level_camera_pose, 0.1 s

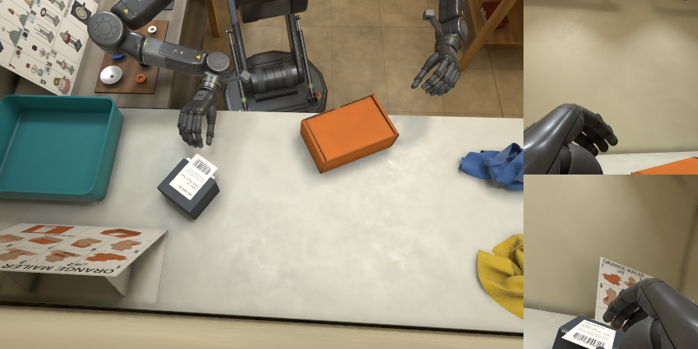R -192 837 439, -1 58 -81, -41 -74 -52, 30, tips 15 24 125, 21 69 125, 4 69 125, -12 70 121, -27 72 109. L 400 813 586, -66 39 -64, -19 74 65, 37, tips 15 -21 125, 21 -72 125, 4 -73 125, -12 -73 121, -27 -75 109. Base. Camera 1709, -4 93 38, 100 4 0
R452709360499558419459426448030t500500500i500500500m500500500r500500500l500500500 L600703396434539436481574565037t500500500i500500500m500500500r500500500l500500500 B500500500

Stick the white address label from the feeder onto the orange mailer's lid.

R452712355501558419459426446030l500501500 L600703396434539436481573565037t500501500m500499500
